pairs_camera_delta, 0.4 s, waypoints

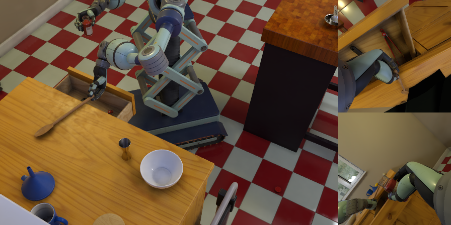R -407 -435 1856, 27 75 -61, -96 17 -22, 36, tips 15 21 124, 21 72 125, 4 72 125, -12 72 121. L -331 -71 1594, -41 70 -59, 1 -64 -77, 0, tips 16 -40 123, 24 -58 126, 5 -46 122, -10 -43 56. Camera 2081, 0 -64 -77

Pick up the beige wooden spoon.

R: position x=+0 y=+0 z=+0 grip=-15 thumb thumb_x=+1 thumb_y=+23 thumb_z=-6 index index_x=+0 index_y=-10 index_z=-2 middle middle_x=+0 middle_y=-8 middle_z=-3 ring ring_x=+0 ring_y=-4 ring_z=-1 | L: position x=-14 y=-7 z=+7 rotation rx=+0.1 ry=+0.4 rz=+0.4 thumb thumb_x=+3 thumb_y=-13 thumb_z=-5 index index_x=-3 index_y=+14 index_z=-6 middle middle_x=+0 middle_y=+1 middle_z=-1 ring ring_x=+0 ring_y=+0 ring_z=+0
